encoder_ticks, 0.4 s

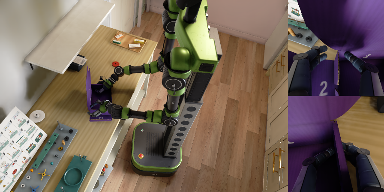R joints -4 -8 87 61 -46 41, 563 -119 889, 77 3 -64, 4 -100 -1, 6, tips 0 -9 143, 12 13 146, -12 14 146. L joints -6 -13 99 59 -43 43, 560 117 961, 85 -2 -53, -2 -100 0, 43, tips 0 30 145, 12 -30 146, -12 -30 147. Torso joints 771. Base. Camera 286 1043 2434, -5 -59 -80, -99 -4 9
1999,1957,3033,2737,1527,2519,6,0,-9,143,12,13,146,-12,14,146,1981,1900,3179,2715,1554,2541,43,0,30,145,12,-30,146,-12,-30,147,771,0,0,2048

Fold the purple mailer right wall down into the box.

2003,1959,3019,2755,1527,2494,0,0,-8,143,12,7,145,-12,8,144,1981,1902,3176,2715,1557,2540,44,0,31,146,12,-30,146,-12,-31,146,771,0,0,2048
